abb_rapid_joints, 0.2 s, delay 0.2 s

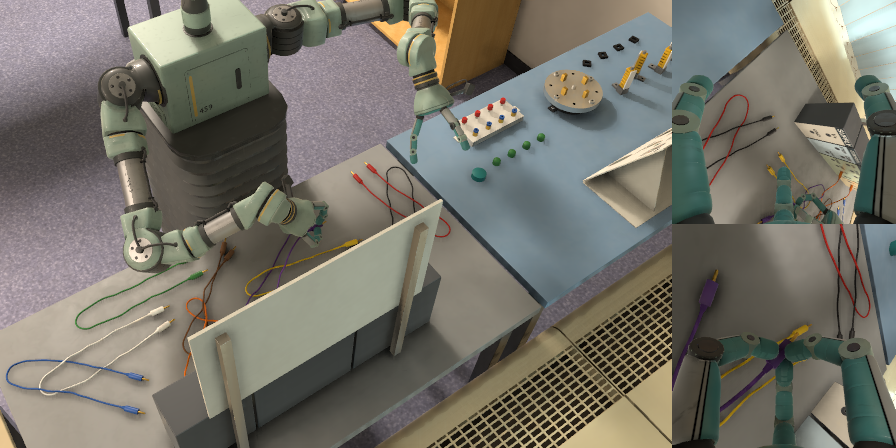R joints 58 21 -61 109 103 -92 71, 434 66 938, -3 61 -79, 85 44 30, 9, tips 0 -14 132, 9 5 131, -12 7 132. L joints 83 82 -70 127 87 -76 -115, 509 381 1099, 73 -9 -67, 67 -6 74, 142, tips 0 82 147, 71 -41 147, -71 -41 147. Torso joints 380. Base. Camera 1300 -538 2317, -49 37 -79, 57 82 3
T_ROB_R: MoveAbsJ [57.9,21.1,-61.0,109.2,103.3,-92.1,70.7], vmax, fine, tool0;
T_ROB_R: g_MoveTo 9.4;
T_ROB_R: Set_thumb [0.0,-14.5,132.3];
T_ROB_R: Set_index [8.9,4.7,131.3];
T_ROB_R: Set_middle [-11.6,7.0,132.3];
T_ROB_L: MoveAbsJ [82.9,81.9,-69.9,127.2,87.0,-75.6,-114.5], vmax, fine, tool0;
T_ROB_L: g_MoveTo 142.1;
T_ROB_L: Set_thumb [0.0,82.0,146.6];
T_ROB_L: Set_index [71.1,-41.0,146.5];
T_ROB_L: Set_middle [-71.1,-41.0,146.5];
Set_torso [379.7];
Set_base [0.0,0.0,0.0];

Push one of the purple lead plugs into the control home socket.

T_ROB_R: MoveAbsJ [56.9,24.2,-59.0,114.8,91.7,-90.8,89.6], vmax, fine, tool0;
T_ROB_R: g_MoveTo 0.0;
T_ROB_R: Set_thumb [0.0,-7.4,127.3];
T_ROB_R: Set_index [8.8,4.6,131.9];
T_ROB_R: Set_middle [-5.5,-2.0,126.0];
T_ROB_L: MoveAbsJ [82.8,81.9,-69.9,127.2,87.0,-75.6,-114.5], vmax, fine, tool0;
